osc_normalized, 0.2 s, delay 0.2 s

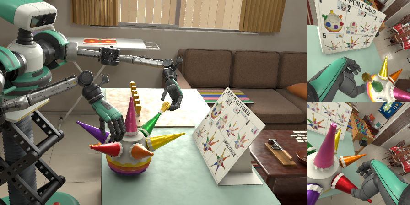R 568 -270 212, -1 1 -100, 98 -18 -1, 49, tips 15 14 124, 21 79 126, 4 77 125, -12 74 121, -28 77 109. L 686 122 211, -24 -90 -36, -82 -1 57, 39, tips 15 -18 124, 22 -74 126, 3 -72 125, -13 -68 122, -28 -68 110. Base. Camera 977 -1318 801, -22 90 -37, 96 27 7

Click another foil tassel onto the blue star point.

[0.189, 0.050, -0.016, -0.079, -0.014, 0.382, -0.34, 0.000, 0.000, 0.000, 0.000, 0.000, 0.000, 0.000, 0.000, 0.000, 0.000, 0.000, 0.000, 0.005, 0.011, 0.000, -0.213, 0.248, -0.070, 0.229, -0.236, -0.143, -0.12, 0.000, 0.000, 0.008, 0.000, 0.000, 0.000, 0.000, 0.000, 0.000, 0.000, -0.011, 0.000, 0.002, -0.018, -0.005, 0.000, 0.000, 0.000]
